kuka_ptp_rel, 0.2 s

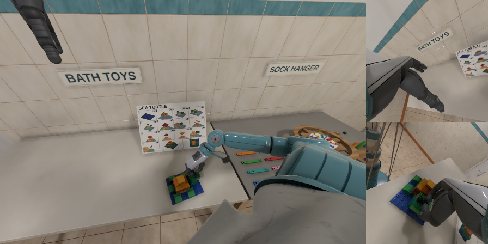R joints -3 64 -17 113 87 -55 -55, 323 -297 65, -1 0 -100, 32 95 0, 4, tips 18 33 107, 18 58 107, 7 45 63. L joints 122 -5 -57 62 64 -114 59, 472 -32 598, 0 0 -100, -100 0 0, 96, tips 15 12 123, 21 -106 124, 4 -106 125. Torso joints 386. Base. Camera 110 -54 635, 61 -50 -62, -63 -77 0

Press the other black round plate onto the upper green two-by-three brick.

R: PTP_REL {A1 0.44, A2 -0.28, A3 -0.24, A4 -0.13, A5 -0.22, A6 -0.24, A7 0.15}
R: GRIP(0.3)
